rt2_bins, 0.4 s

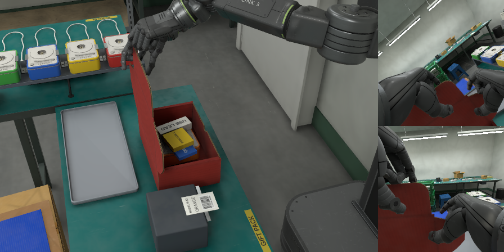R 730 -115 217, 39 65 -65, 91 -35 21, 30, tips 13 10 105, 13 68 105, 5 37 62, -8 33 55, -18 33 50. L 718 -66 288, 34 -9 -94, -94 0 -34, 29, tips 13 -11 105, 13 -68 105, 5 -37 62, -8 -34 55, -18 -33 50. Base. Camera 878 851 852, -21 -73 -65, -96 29 -1

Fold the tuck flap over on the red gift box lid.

0 128 129 128 128 128 128 162 128 128 128 128 128 128 128 128 128 128 128 128 128 128 128 96 128 121 128 128 128 164 128 128 128 128 128 128 128 128 128 128 128 128 128 128 128 128 128 128
